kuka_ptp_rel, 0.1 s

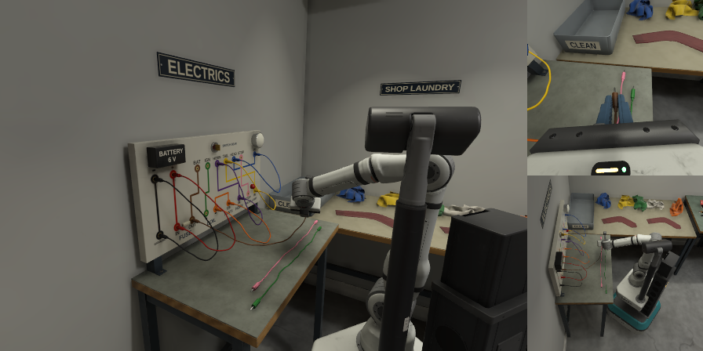R joints -29 -12 127 -59 57 98, 464 42 97, 61 -48 -63, -62 -79 0, 10. Torso joints 231. Base. Camera -420 597 492, 90 -37 -23, -38 -93 0

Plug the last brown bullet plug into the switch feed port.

PTP_REL {A1 -2.32, A2 -1.73, A3 -1.17, A4 1.68, A5 0.51, A6 -4.03}
GRIP(0.0)
